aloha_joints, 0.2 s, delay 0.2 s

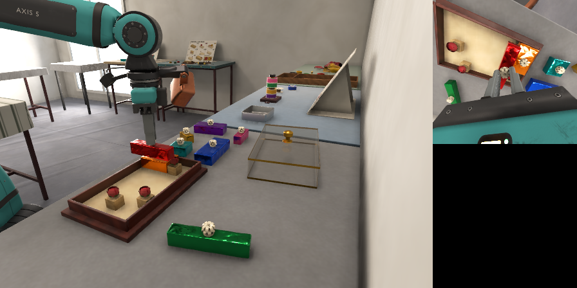R joints -34 -21 123 0 78 -4, 372 207 915, 0 0 -100, -62 79 0, 20. Camera 807 -220 1137, -47 79 -38, 86 51 -1
[-0.591, -0.369, 2.153, -0.006, 1.358, -0.073, 0.18]

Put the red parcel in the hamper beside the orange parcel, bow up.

[-0.592, -0.367, 2.168, -0.005, 1.340, -0.073, 0.00]
